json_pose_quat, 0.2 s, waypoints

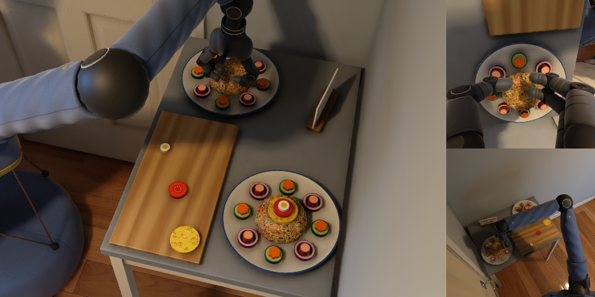R 688 -435 83, -2 7 -100, -53 85 7, 27, tips 0 -26 158, 15 24 160, -15 24 160. Base. Camera 54 -1270 1181, 36 48 -80, 81 -58 2
{"arm": {"position": [0.688, -0.435, 0.083], "rotation": [0.001, 0.276, -0.961, -0.037], "gripper": 0.027, "thumb": [0.000, -0.026, 0.158], "index": [0.015, 0.024, 0.160], "middle": [-0.015, 0.024, 0.160]}, "base": [0.000, 0.000, 0.000]}

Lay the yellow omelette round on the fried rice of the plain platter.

{"arm": {"position": [0.612, -0.508, 0.087], "rotation": [0.003, 0.226, -0.974, -0.030]}}
